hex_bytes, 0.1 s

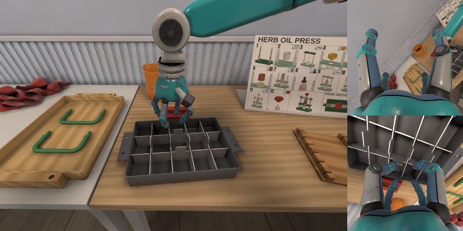R -6 253 312, -1 100 0, -92 -1 39, 47, tips 0 -30 123, 30 0 123, 0 30 123, -31 0 124. L -244 -224 190, 39 29 87, 92 -16 -36, 126, tips 0 73 123, 73 0 123, 0 -73 123, -73 0 123. Base. Head -20 38. Camera 364, 0 62 79, 100 0 0

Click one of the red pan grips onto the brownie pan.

79E80A8027F47E97269FF800800800800800800800800800800800800800800800800800800000800800800800800800800800800800800800800800800800800
